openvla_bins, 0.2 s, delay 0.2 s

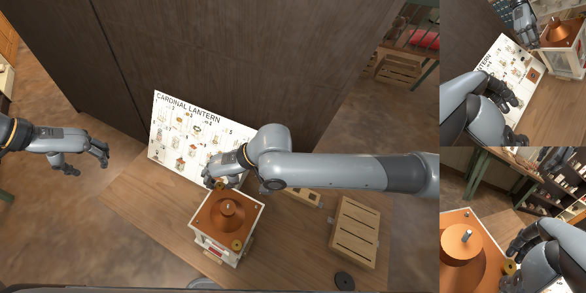R 1 109 586, -4 60 80, -99 -15 6, 30, tips 16 24 124, 26 70 125, 6 70 125, -13 40 66. L -324 49 504, -1 61 79, -87 38 -30, 45, tips 17 -16 123, 26 -77 125, 6 -77 125, -13 -40 66. Base. Head 1 53. Camera 1599, 0 -60 -80

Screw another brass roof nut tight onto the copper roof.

128 128 128 128 128 128 77 128 129 128 128 126 128 128 127 128 128 128 128 128 128 128 128 128 128 118 128 128 128 128 128 128 128 128 128 128 128 128 128 128 128 128 128
